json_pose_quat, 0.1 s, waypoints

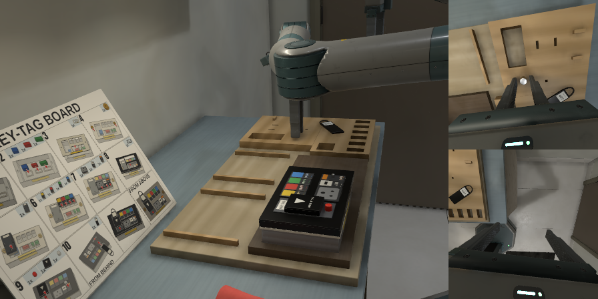R 476 -331 216, 0 0 -100, 0 -100 0, 128. L 606 55 55, 0 0 -100, 13 -99 0, 34. Base. Camera 210 1177 469, 46 -81 -36, -88 -46 -7
{"right": {"position": [0.476, -0.331, 0.216], "rotation": [0.000, -1.000, 0.000, 0.001], "gripper": 0.128}, "left": {"position": [0.606, 0.055, 0.055], "rotation": [0.001, 0.998, 0.064, -0.001], "gripper": 0.034}, "base": [0.000, 0.000, 0.000]}

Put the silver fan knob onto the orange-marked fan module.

{"right": {"position": [0.477, -0.331, 0.216], "rotation": [0.000, -1.000, 0.000, 0.000]}, "left": {"position": [0.607, 0.055, 0.056], "rotation": [-0.001, 0.998, 0.068, 0.001], "gripper": 0.000}}
